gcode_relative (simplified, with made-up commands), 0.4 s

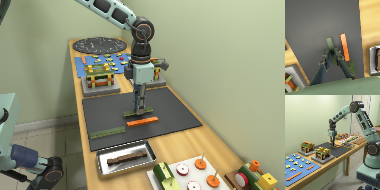R 544 -98 41, 1 -1 -100, 1 -100 1, 16. Base. Camera 342 -629 448, 32 79 -53, 94 -35 5

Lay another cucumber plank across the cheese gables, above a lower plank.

G91 G1 X-19.8 Y56.5 Z32.8 A0.0 B0.0 C0.0 S13.2
